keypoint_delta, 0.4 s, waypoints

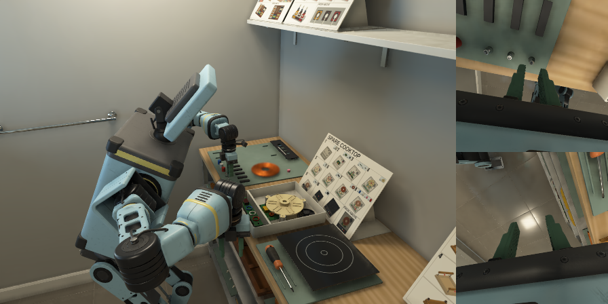R -18 704 810, 0 100 1, 100 0 1, 44. L -21 783 1467, 0 100 0, 28 0 -96, 22. Base. Camera 855, -2 42 91, 100 4 0

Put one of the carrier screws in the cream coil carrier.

R500500500 L500540500500500499500500499
